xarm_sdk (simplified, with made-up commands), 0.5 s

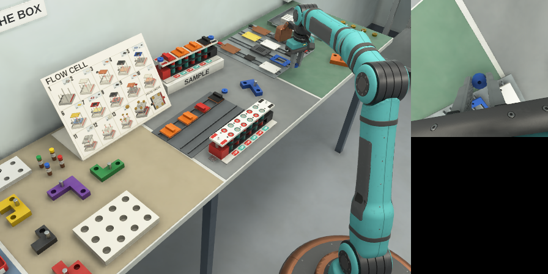R 803 -265 77, 0 1 -100, 2 100 1, 24. Camera -273 859 1030, 62 -40 -68, -51 -86 3
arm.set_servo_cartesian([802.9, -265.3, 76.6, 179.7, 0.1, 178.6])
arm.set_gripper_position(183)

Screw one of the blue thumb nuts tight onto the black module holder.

arm.set_servo_cartesian([768.6, -206.4, 133.8, 179.8, 0.1, 189.8])
arm.set_gripper_position(105)
